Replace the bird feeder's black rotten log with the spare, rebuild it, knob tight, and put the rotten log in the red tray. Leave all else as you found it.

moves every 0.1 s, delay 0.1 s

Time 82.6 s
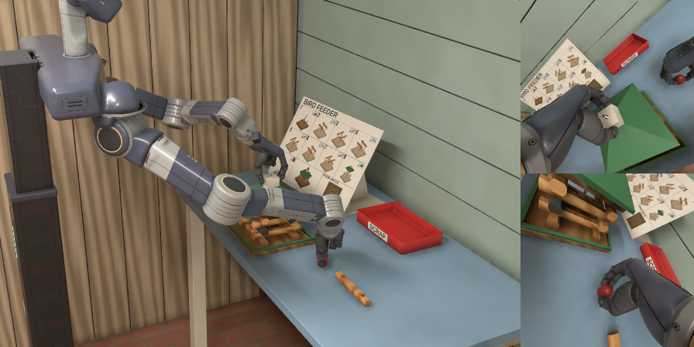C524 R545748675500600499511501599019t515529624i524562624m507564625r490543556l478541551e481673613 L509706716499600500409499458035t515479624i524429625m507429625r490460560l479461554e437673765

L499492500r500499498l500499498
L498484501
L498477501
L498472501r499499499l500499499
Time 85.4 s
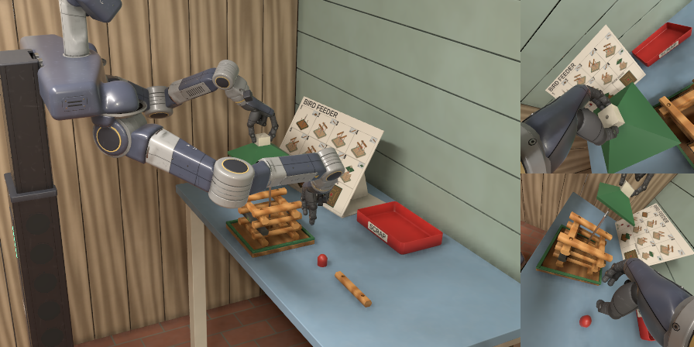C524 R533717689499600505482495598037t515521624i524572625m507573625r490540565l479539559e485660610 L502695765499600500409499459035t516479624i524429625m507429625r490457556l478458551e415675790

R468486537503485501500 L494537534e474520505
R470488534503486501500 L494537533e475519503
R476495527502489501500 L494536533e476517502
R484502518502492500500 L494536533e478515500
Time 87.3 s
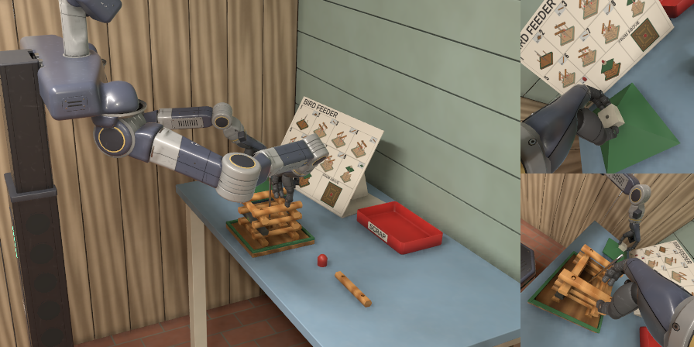C524 R518717707496600509459491591037t515521624i524572625m507573625r490540566l479539560e488662619 L498734793499600500409499459035t516479624i524429625m507429625r490457556l478458551e395691789

hold
R499506499500499500500t500504500i500497500m500496500
R500512499
R499513500t500504500m500496500
R499511500501500500500t500504500i500497500m500496500 Lt501478494i498511498
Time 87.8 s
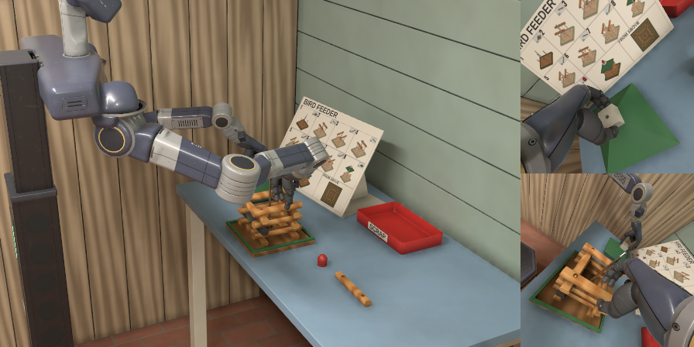C524 R518720706496600509458490590031t515524624i524570625m507569625r490540566l479539560e487664620 L498734793499600500409499459035t516479624i524429625m507429625r490457556l478458551e395691789

R499507500m500496500
Rt500503500i500497500m500496500
Rt500503500i500497500m500496500 L499499500
Rt500503500m500496500
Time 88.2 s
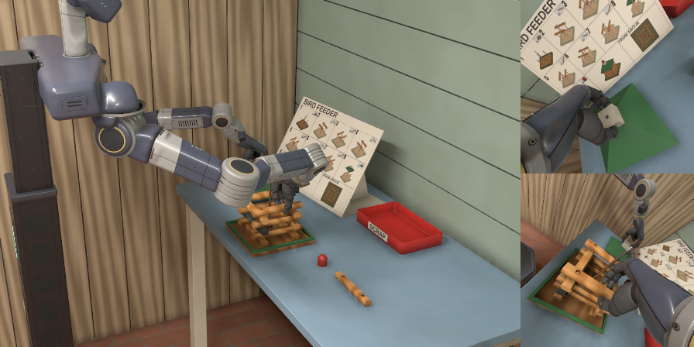C524 R518723707496599509458490590023t515528624i524567625m507565625r490540566l479539560e487666621 L498734793499600500409500459035t516479624i524429626m507429625r490457556l478458551e395691789

Rt500504500i500497500m500495500
Rt500499500i500497501m500501500
hold
Ri500496501
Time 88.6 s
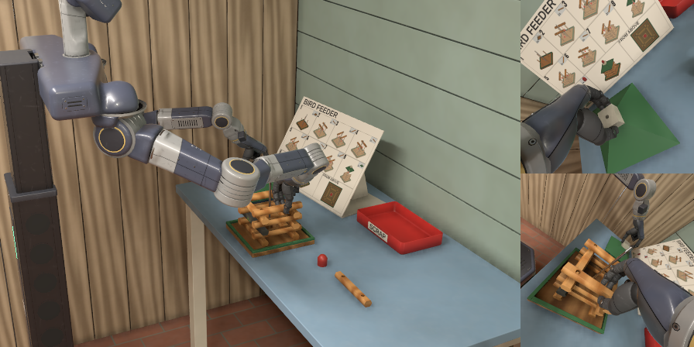C524 R518723707496599509458490590020t515528625i524564625m507563626r490540566l479539560e487666620 L498734793499600500409500459035t516479624i524429626m507429625r490457556l478458551e395691789

Rt500506499i499498499m499496499
Rt501515497i499495498m499492498r500500498l500500498
Rt502522493i498491496m499489496r500500497l501500497
Rt502521493i499490496m500489496
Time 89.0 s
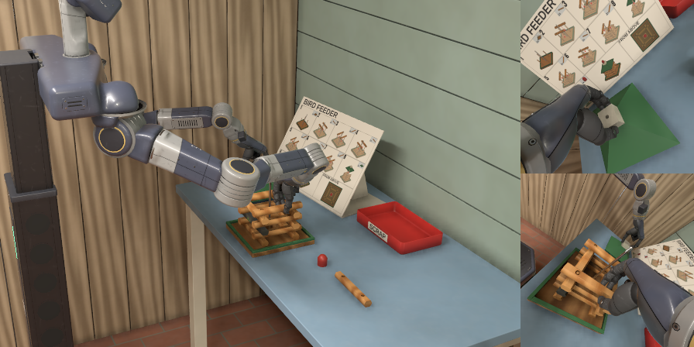C524 R518723707496599509458490590018t515530624i523563625m506562625r490540565l479539559e487666620 L498734793499600500409500459035t516479624i524429626m507429625r490457556l478458551e395691789

R499497499499500501500t502521493i499489496r500500497l501501497
R499495500499500502500r500500497
R499492500i498490497m499489495l500500498
R499490500t501521493r500500497l500500498e503491501 Lt500479494m499511496
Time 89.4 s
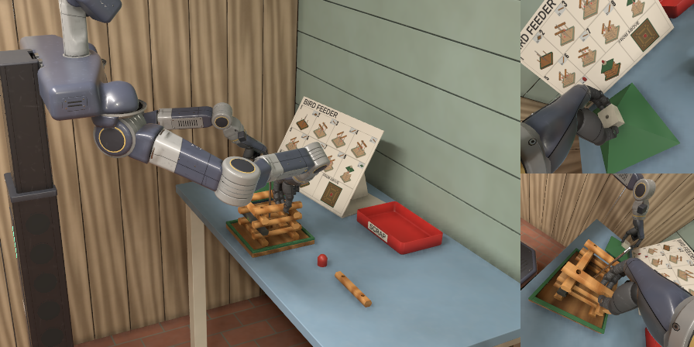C524 R518722707494599508458490590017t516530624i524562625m507562625r490540561l479540555e487665621 L498734793499600500409500459035t516479624i524429626m507429625r490457556l478458551e395691789

R499489499e503491501
R499489499r500501497l500501498
R498493499
hold
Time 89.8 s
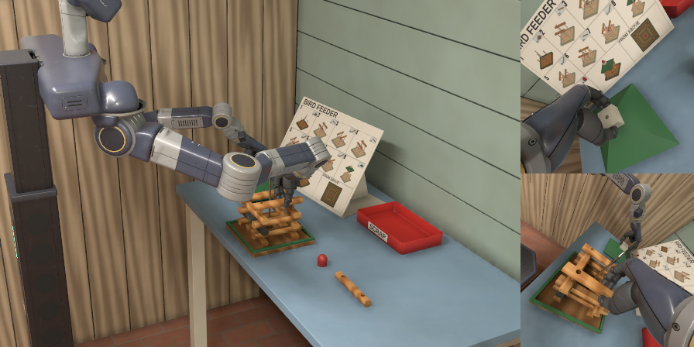C524 R518718707494599508458490590017t515530624i523562625m506562625r490541558l479540553e488662620 L498734793499600500409500459035t515479624i523429626m506429625r490457556l478458551e395691789

R499499500r499501499l500501498
hold
R499497500 Lt501483496i500508498m500508497
R499491499r500501499 Lt500494499i500503499m500503499
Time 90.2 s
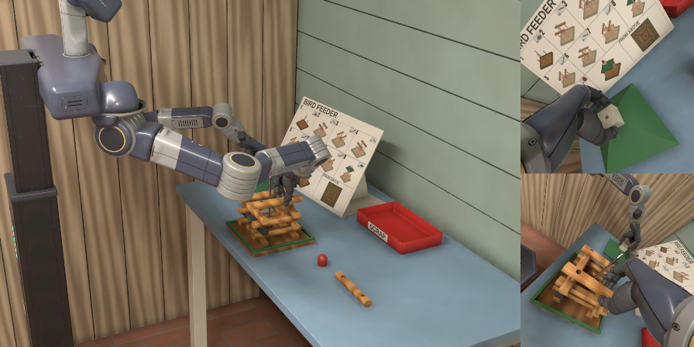C524 R518717707494599508458490590017t515530624i523562625m506562625r490542557l478541551e488662620 L498734793499600500409500459035t515479624i524429626m506429625r490457556l478458551e395691789

R499484498 Lt500501500i500499500m500499500
R500481494500501500500 Lt500502500i499498500m500498500
R501484489500503500500 L499498499t500503500i500497500m500497500
R504494480500507500500 L499491499t500504500i500496500m500496500
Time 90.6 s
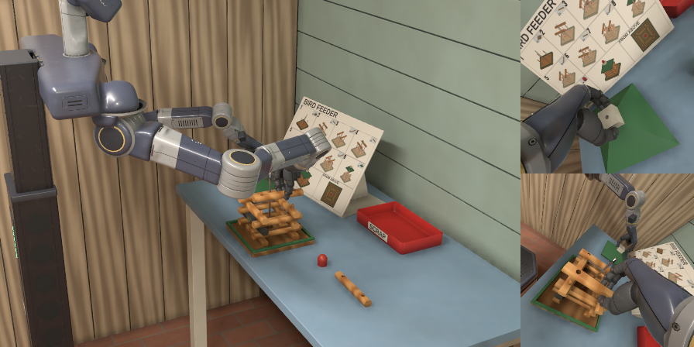C524 R519711705494599508459490591017t515530624i523562625m506562625r490543556l478541551e488660619 L498734793499600500409499459039t515481624i523427626m506427625r490457556l478458551e395691789

R506505470500512500500e489502472 L499482499t500505500i500494500m500494500r500502504l500502504
R508515461500516500500e483506465 L500472498t500503500r500501503l500501503
R509520455500518499500e478511464 L500465496499501500500t500501500r500502507l501502506
R510523454500519499500e475513466 L500469491499505499500r500501504
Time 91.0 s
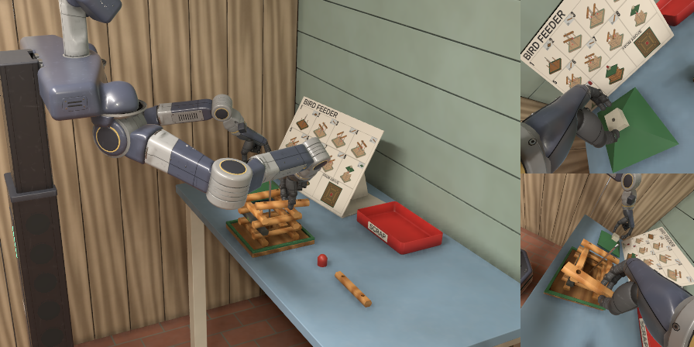C524 R523716688497600509482490598017t515530624i523562625m506562625r490543556l478541551e480662602 L498723793500600500409499460049t515486624i523421625m506421625r490458560l478460554e397687792

R510523454500519500500e474513470 L501480486500509499500r500500504l500500503
R510523454500518500500e474511473 L502487482500514499500r500500502l500500502
R510523454500518499500e474512477 L503491478499517499500r500500502l500500502
R510524454500519499500e474512480 L502494476499518499500
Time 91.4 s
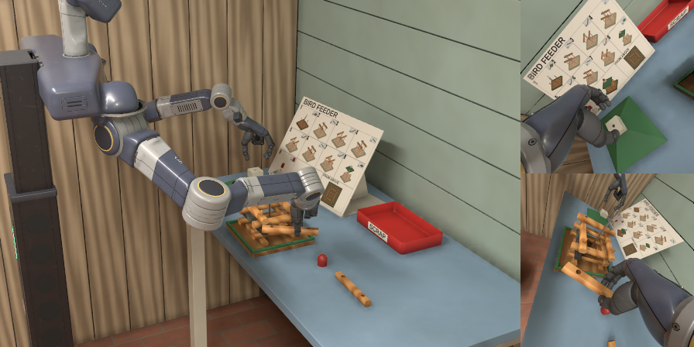C524 R527725671500599510506490599017t515530624i523562625m506562625r490543556l478541551e471666592 L499716786501600499403501475050t515485624i523421625m506421625r490459564l478460558e398685793

R510523455500518499500e476511484 L502495474499519499500r500501501
R508525461499516500500i499491497m499489495 L503495473499519498500r500501501
R506528471499513500500 L503495473499519498500r500501501
R503530483500508499500 L503496474499519499500
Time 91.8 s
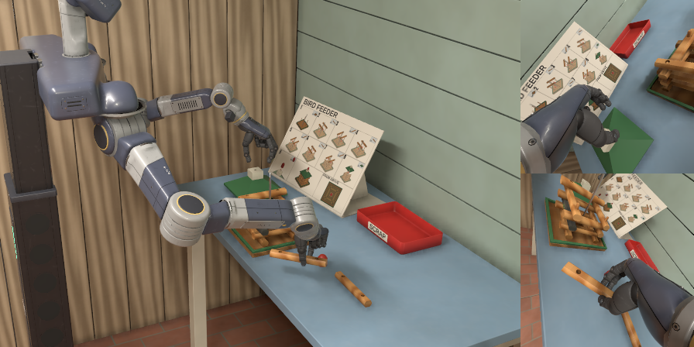C524 R532738651503599510534490594017t515530624i523562625m506562625r490543556l478541551e459673585 L501714773503600498400503507050t515485624i523421625m506421625r490460565l478461559e400684793

R501530492 L503496474499519499500
R500523497e502510507 L503496474499518498500
R499514500499499500500 L503495474499518498500
R499506500 L502495474499519498500e513493498
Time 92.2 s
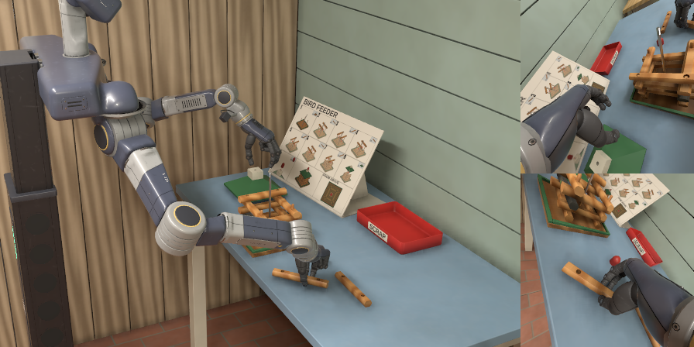C524 R533749649503599510536490593017t515530624i523562625m506562625r490543556l478541551e458678587 L503712761504600496406505535050t515485624i523421625m506421625r490460566l478461559e404683792

L502495474500519499500
L503496474500518499500
L504496473499518498500
L503495473499519498500
